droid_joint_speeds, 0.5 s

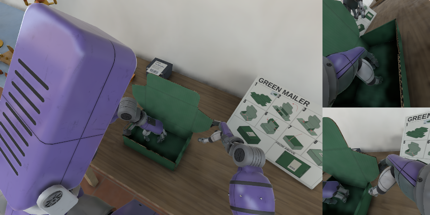R joints 60 55 -19 104 82 -56 35, 558 -207 134, -1 70 -71, 100 1 0, 60, tips 15 9 125, 23 84 126, 6 84 126, -10 40 66. L joints 82 30 -63 106 55 -65 4, 488 -16 17, 0 0 -100, -50 87 0, 34, tips 16 -21 124, 24 -70 125, 6 -71 125, -10 -40 65. Torso joints 354. Base. Camera 88 -220 788, 58 26 -77, 48 -88 6

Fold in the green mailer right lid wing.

[-0.44, 0.27, 0.21, 0.44, -0.06, 0.21, 0.25, 0.38, 0.000, 0.000, 0.000, 0.000, 0.000, 0.000, 0.000, 0.000, 0.000, 0.000, 0.000, 0.000, 0.00, 0.00, 0.00, 0.00, 0.00, 0.00, 0.00, 0.65, 0.000, 0.000, 0.000, 0.000, 0.000, 0.000, 0.000, 0.000, 0.000, 0.000, 0.000, 0.000, 0.000, 0.000, 0.000, 0.000]
